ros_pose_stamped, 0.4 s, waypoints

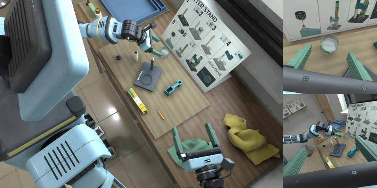R 361 -387 338, 43 89 -14, 87 -45 -21, 110. L 601 40 93, 59 -38 -71, -54 -84 0, 80. Base. Camera 148 -382 965, 23 28 -93, 79 -61 1
right_pose: {position: {x: 0.3609, y: -0.3869, z: 0.3378}, orientation: {x: -0.679, y: -0.332, z: -0.515, w: 0.405}}
right_gripper: {position: 0.1100}
left_pose: {position: {x: 0.6014, y: 0.0402, z: 0.0929}, orientation: {x: 0.886, y: -0.262, z: 0.367, w: 0.109}}
left_gripper: {position: 0.0800}
base: {forward: 0.0000, left: 0.0000, turn_left: 0.000}

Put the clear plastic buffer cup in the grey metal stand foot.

right_pose: {position: {x: 0.3610, y: -0.3870, z: 0.3377}, orientation: {x: -0.679, y: -0.331, z: -0.515, w: 0.405}}
left_pose: {position: {x: 0.6192, y: 0.0300, z: 0.0735}, orientation: {x: 0.886, y: -0.262, z: 0.367, w: 0.109}}
base: {forward: 0.0001, left: 0.0000, turn_left: 0.000}
